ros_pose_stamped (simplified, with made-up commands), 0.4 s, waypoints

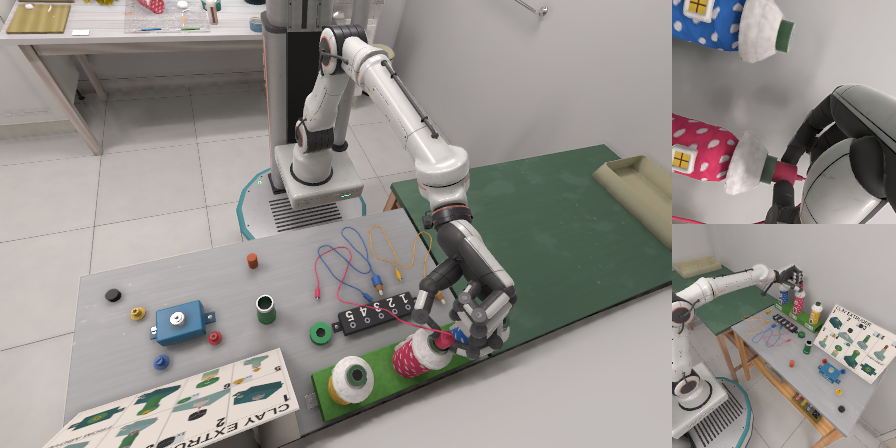R 835 -58 234, 56 -73 -39, 81 58 8, 5, tips 22 48 153, 25 85 156, 9 64 89, -14 62 79, -32 60 72. Base. Camera 860 -307 698, -50 30 -81, 34 93 13
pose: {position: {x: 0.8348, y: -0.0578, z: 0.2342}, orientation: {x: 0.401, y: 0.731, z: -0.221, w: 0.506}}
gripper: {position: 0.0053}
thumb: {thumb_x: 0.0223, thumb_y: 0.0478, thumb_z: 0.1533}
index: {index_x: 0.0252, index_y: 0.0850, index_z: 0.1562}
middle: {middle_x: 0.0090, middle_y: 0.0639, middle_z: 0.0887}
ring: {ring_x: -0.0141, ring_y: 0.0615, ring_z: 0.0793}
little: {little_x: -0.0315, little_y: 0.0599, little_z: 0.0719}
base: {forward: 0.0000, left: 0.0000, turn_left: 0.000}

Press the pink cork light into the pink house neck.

pose: {position: {x: 0.8346, y: -0.0587, z: 0.2225}, orientation: {x: 0.401, y: 0.732, z: -0.223, w: 0.504}}
gripper: {position: 0.0000}
thumb: {thumb_x: 0.0262, thumb_y: 0.0651, thumb_z: 0.1460}
index: {index_x: 0.0286, index_y: 0.0667, index_z: 0.1468}
middle: {middle_x: 0.0090, middle_y: 0.0639, middle_z: 0.0892}
ring: {ring_x: -0.0143, ring_y: 0.0613, ring_z: 0.0791}
little: {little_x: -0.0305, little_y: 0.0594, little_z: 0.0724}
